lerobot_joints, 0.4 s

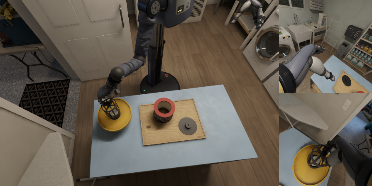R joints 8 21 59 104 -20 -95 49, 261 -699 1101, 17 -7 -98, -40 -92 0, 15, tips 16 34 123, 23 65 125, 6 62 123, -10 43 56, -22 42 51. L joints 77 45 -59 140 43 -91 126, 479 72 1380, 39 -65 -65, -88 -47 -5, 96, tips 15 12 123, 21 -106 124, 4 -106 125, -13 -107 122, -28 -104 102. Torso joints 921. Base. Camera 702 -729 1863, -43 25 -87, 60 80 -6
{"right_j1.pos": 8.1, "right_j2.pos": 20.5, "right_j3.pos": 59.5, "right_j4.pos": 104.5, "right_j5.pos": -19.8, "right_j6.pos": -94.7, "right_j7.pos": 49.1, "right_grip.pos": 15, "right_thumb_x.pos": 16.0, "right_thumb_y.pos": 33.6, "right_thumb_z.pos": 123.0, "right_index_x.pos": 22.9, "right_index_y.pos": 64.9, "right_index_z.pos": 124.8, "right_middle_x.pos": 5.7, "right_middle_y.pos": 61.9, "right_middle_z.pos": 123.4, "right_ring_x.pos": -10.3, "right_ring_y.pos": 42.8, "right_ring_z.pos": 56.0, "right_little_x.pos": -22.0, "right_little_y.pos": 41.8, "right_little_z.pos": 50.8, "left_j1.pos": 77.2, "left_j2.pos": 45.4, "left_j3.pos": -58.8, "left_j4.pos": 140.1, "left_j5.pos": 42.6, "left_j6.pos": -90.7, "left_j7.pos": 126.2, "left_grip.pos": 100, "left_thumb_x.pos": 15.0, "left_thumb_y.pos": 12.0, "left_thumb_z.pos": 123.1, "left_index_x.pos": 21.1, "left_index_y.pos": -105.6, "left_index_z.pos": 124.2, "left_middle_x.pos": 4.0, "left_middle_y.pos": -106.2, "left_middle_z.pos": 125.3, "left_ring_x.pos": -12.6, "left_ring_y.pos": -106.9, "left_ring_z.pos": 121.5, "left_little_x.pos": -28.2, "left_little_y.pos": -104.4, "left_little_z.pos": 102.2, "t1.pos": 920.6, "forward.pos": 0.0, "left.pos": 0.0, "turn_left.pos": 0.0}

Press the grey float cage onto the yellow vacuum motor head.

{"right_j1.pos": 8.1, "right_j2.pos": 20.5, "right_j3.pos": 59.5, "right_j4.pos": 104.5, "right_j5.pos": -19.8, "right_j6.pos": -94.6, "right_j7.pos": 49.1, "right_grip.pos": 0, "right_thumb_x.pos": 18.9, "right_thumb_y.pos": 56.5, "right_thumb_z.pos": 114.1, "right_index_x.pos": 20.9, "right_index_y.pos": 47.9, "right_index_z.pos": 118.8, "right_middle_x.pos": 5.7, "right_middle_y.pos": 52.9, "right_middle_z.pos": 120.4, "right_ring_x.pos": -10.6, "right_ring_y.pos": 42.3, "right_ring_z.pos": 55.7, "right_little_x.pos": -21.5, "right_little_y.pos": 41.6, "right_little_z.pos": 51.3, "left_j1.pos": 77.2, "left_j2.pos": 45.4, "left_j3.pos": -58.8, "left_j4.pos": 140.1, "left_j5.pos": 42.6, "left_j6.pos": -90.6, "left_j7.pos": 126.2, "left_grip.pos": 100, "left_thumb_x.pos": 15.0, "left_thumb_y.pos": 11.9, "left_thumb_z.pos": 123.1, "left_index_x.pos": 21.1, "left_index_y.pos": -105.6, "left_index_z.pos": 124.2, "left_middle_x.pos": 4.0, "left_middle_y.pos": -106.2, "left_middle_z.pos": 125.3, "left_ring_x.pos": -12.6, "left_ring_y.pos": -106.9, "left_ring_z.pos": 121.5, "left_little_x.pos": -28.2, "left_little_y.pos": -104.4, "left_little_z.pos": 102.2, "t1.pos": 920.6, "forward.pos": 0.0, "left.pos": 0.0, "turn_left.pos": 0.0}
